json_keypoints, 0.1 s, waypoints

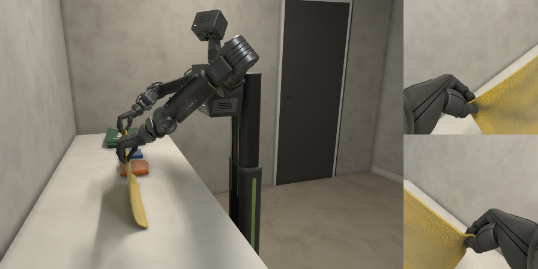R 487 -76 1070, 23 24 -94, 95 13 27, 0, tips 12 34 104, 19 43 106, 3 41 106, -11 38 102, -23 40 92. L 487 329 1071, 21 -30 -93, -95 15 -27, 0, tips 11 -32 105, 18 -43 106, 4 -42 106, -10 -38 102, -23 -40 92. Base. Camera 490 1269 1372, -27 -93 -24, -96 28 -2
{"right": {"points": [458.9, -105.3, 1183.4, 477.2, -77.5, 1067.6, 496.3, -74.8, 1073.0], "thumb": [11.6, 33.8, 104.2], "index": [18.5, 43.5, 105.9], "middle": [2.9, 41.1, 106.4], "ring": [-10.7, 37.9, 102.1], "little": [-22.9, 39.8, 91.5]}, "left": {"points": [461.2, 365.2, 1182.8, 477.4, 330.7, 1068.6, 496.4, 327.7, 1074.0], "thumb": [11.5, -32.1, 105.1], "index": [18.2, -43.1, 105.6], "middle": [3.9, -42.3, 106.2], "ring": [-10.3, -38.0, 102.1], "little": [-23.4, -40.0, 92.2]}, "base": [0.0, 0.0, 0.000]}

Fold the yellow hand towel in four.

{"right": {"points": [495.7, -106.1, 1167.8, 512.2, -77.8, 1051.9, 531.3, -75.0, 1057.0], "thumb": [19.5, 73.1, 77.6], "index": [14.9, 18.8, 92.0], "middle": [4.9, 27.3, 97.5], "ring": [-10.6, 38.8, 102.5], "little": [-22.6, 40.0, 91.2]}, "left": {"points": [495.6, 365.3, 1166.2, 511.7, 331.1, 1051.9, 530.8, 328.2, 1057.3], "thumb": [18.7, -74.2, 77.6], "index": [15.2, -20.4, 92.8], "middle": [4.3, -28.0, 97.6], "ring": [-10.3, -38.6, 102.1], "little": [-23.5, -39.9, 92.2]}, "base": [0.5, 0.0, 0.000]}
